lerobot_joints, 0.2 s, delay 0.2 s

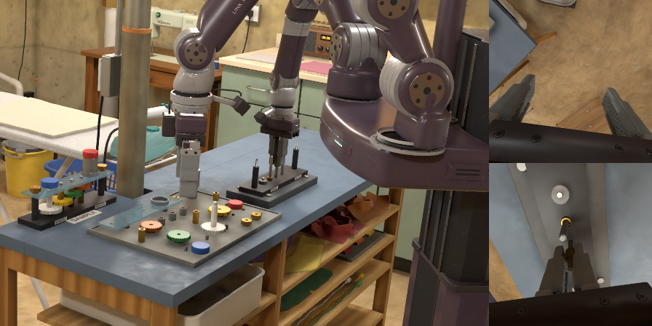R joints 79 50 30 82 -1 18 50, 138 -581 86, -1 1 -100, 79 -62 -1, 14. L joints 1 28 11 106 0 34 -1, 444 192 275, 0 0 -100, 0 100 0, 94. Torso joints 890. Base. Camera 551 1513 712, -15 -95 -29, -99 13 8
{"right_j1.pos": 78.7, "right_j2.pos": 50.5, "right_j3.pos": 29.7, "right_j4.pos": 81.9, "right_j5.pos": -1.0, "right_j6.pos": 18.5, "right_j7.pos": 50.3, "right_grip.pos": 15, "left_j1.pos": 0.8, "left_j2.pos": 28.4, "left_j3.pos": 10.9, "left_j4.pos": 106.5, "left_j5.pos": 0.1, "left_j6.pos": 34.2, "left_j7.pos": -0.8, "left_grip.pos": 100, "t1.pos": 889.7, "forward.pos": 0.0, "left.pos": 0.0, "turn_left.pos": 0.0}

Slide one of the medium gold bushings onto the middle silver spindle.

{"right_j1.pos": 78.8, "right_j2.pos": 55.1, "right_j3.pos": 30.2, "right_j4.pos": 78.7, "right_j5.pos": -1.1, "right_j6.pos": 16.4, "right_j7.pos": 50.4, "right_grip.pos": 0, "left_j1.pos": 0.8, "left_j2.pos": 28.4, "left_j3.pos": 10.9, "left_j4.pos": 106.5, "left_j5.pos": 0.1, "left_j6.pos": 34.2, "left_j7.pos": -0.8, "left_grip.pos": 100, "t1.pos": 889.7, "forward.pos": -0.1, "left.pos": 0.0, "turn_left.pos": 0.0}
